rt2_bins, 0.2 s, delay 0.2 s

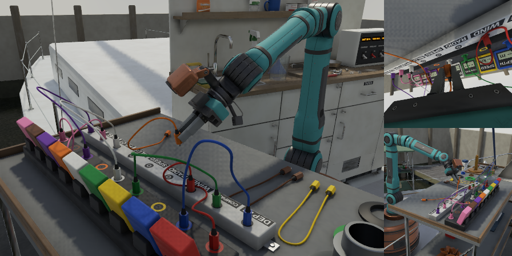R 740 -230 120, 61 -48 -63, 61 79 -1, 16. Camera 1389 131 436, -83 -42 -37, -46 89 0

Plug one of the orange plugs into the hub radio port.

0 140 126 112 123 123 129 254
